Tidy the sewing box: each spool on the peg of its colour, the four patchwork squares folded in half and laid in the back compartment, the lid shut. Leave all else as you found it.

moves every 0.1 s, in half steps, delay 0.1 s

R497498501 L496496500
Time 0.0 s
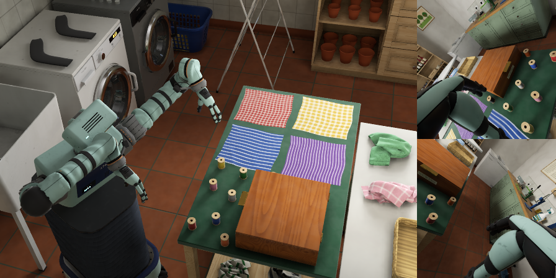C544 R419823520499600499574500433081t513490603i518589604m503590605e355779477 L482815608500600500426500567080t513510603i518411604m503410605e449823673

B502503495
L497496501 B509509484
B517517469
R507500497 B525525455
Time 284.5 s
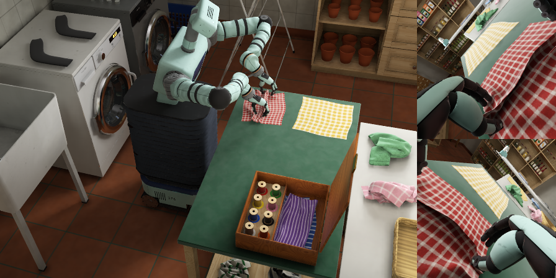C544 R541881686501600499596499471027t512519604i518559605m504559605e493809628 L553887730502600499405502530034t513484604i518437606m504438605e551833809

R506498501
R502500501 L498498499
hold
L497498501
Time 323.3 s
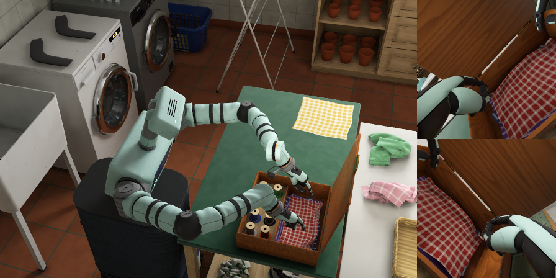C544 R553864506502600499595498470000t528566580i524592602m505533554e467809474 L567864551502600499405502530000t527437582i524408602m505467556e520829629

Lt488563512i495503501m498445540
Lt489543503m499451520
Lt493526497m500472503
Lt496512497m500489499
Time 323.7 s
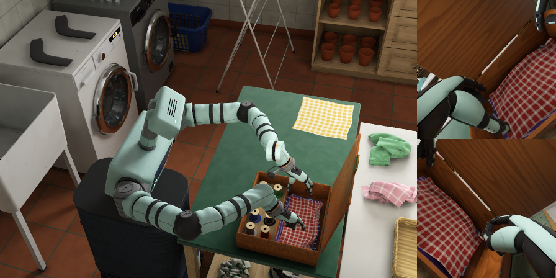C544 R553864506502600499595498470000t528566580i524592602m505533554e467809474 L567864551502600499405502530069t517499606i518411604m503422606e520829629

hold
hold
Rt500498502i499500500m500500501
Rt498485514i498499501m500497510
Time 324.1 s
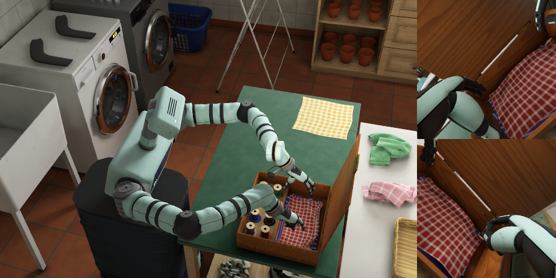C544 R553864506502600499595498470000t528566580i524592602m505533554e467809474 L567864551502600499405502530080t513510603i518411604m503411605e520829629

Rt494460526i496498502m499511537
Rt489438523i495495503m499540549
Rt489443513i495497502m499551540
Rt490461502m499547518
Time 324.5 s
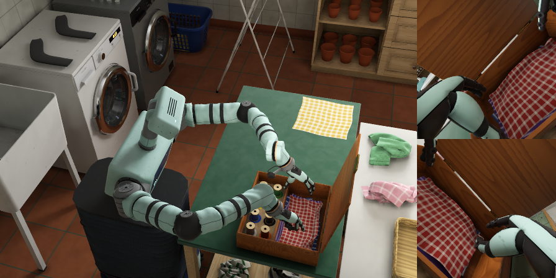C544 R553864506502600499595498470019t523534603i521591603m504540588e467809474 L567864551502600499405502530080t513511603i518411604m503411605e520829629

Rt494477496
Rt496488497m500513499
hold
hold
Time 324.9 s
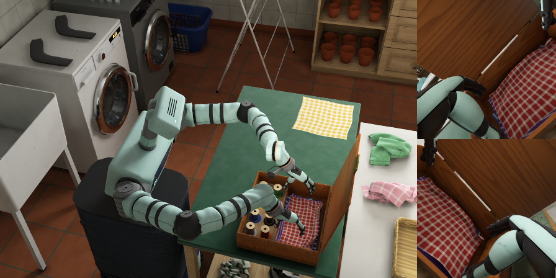C544 R553864506502600499595498470081t514493604i517587605m503587606e467809474 L567864551502600499405502530080t513511603i518411604m503411605e520829629

hold
hold
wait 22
R510502499 L509504496502500501500
R524510498 L524512491
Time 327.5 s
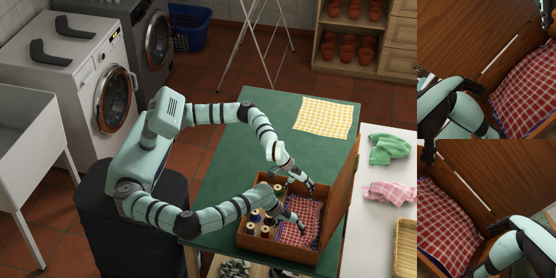C544 R554864506502600499595498470081t513490603i517587605m503590605e467809474 L568864550502600499405502530080t513511603i518411604m503411605e520829629

R533520496 L533520487
R535526495 L536526486
R532532493 L529532490
R524534495 L523534493
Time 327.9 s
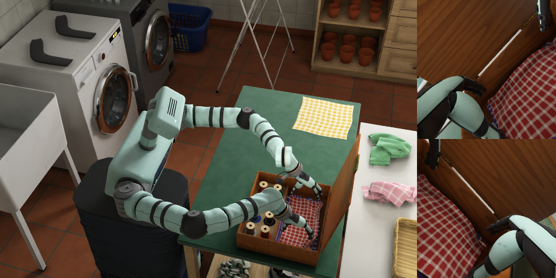C544 R561870505501600499596499470081t513490603i517587605m504590605e471814478 L575869547500600500405500530080t513511603i518411604m503411605e520832623

R515534498501500498500 L515534495
R510532499 L508532498
R503528499 L503528499e499512490
R499524502 L500524500
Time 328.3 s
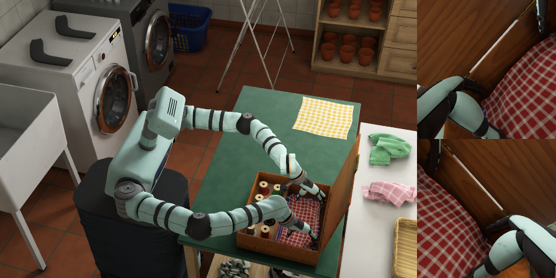C544 R565878504502600500595498470081t513490603i517587605m504590605e474820480 L579878546501600500405501530080t513511603i518411604m503411605e520837620

R497522501 L499520502
R497518501 L496516502
L496506502
R497500501
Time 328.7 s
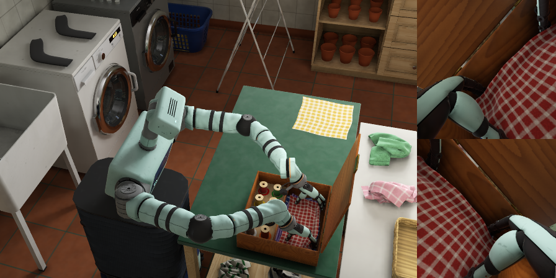C544 R565883504502600500596498470081t513490603i517587605m504590605e475823480 L579882546501600500405501530080t513511603i518411604m503411605e520838620

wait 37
Rt500504501i500495500m500495500 Lt500491501i500510501m500505500
Rt500510501i500490500m500489500 Lt500485501i500515501m500511500
Rt500512501i500489500m500488500 Lt500485501i500516501m500512500
Rt500513500m500488500 Lt500488500i500514500m500512500
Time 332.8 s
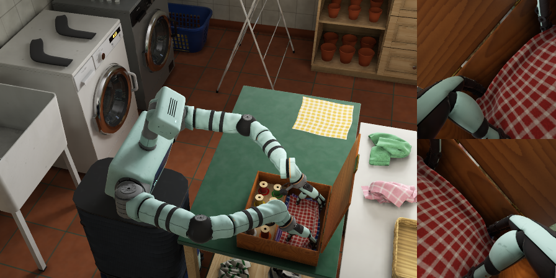C544 R565883504502600500595498470077t513494604i517582606m504585605e475823480 L579882546501600500405501530073t513503604i518420605m503415605e520839620

Rt500511500i501492499m500488500 Lt500487500i500512500m500512500
Rt500511500i500489500m500488500 Lt500494500i500505500m500512500
Rt500503500i500498500m500499500 Lt500494500i500504500m500507500
Rt500511499i500494500m500498500 L497498501t500496500m500505500
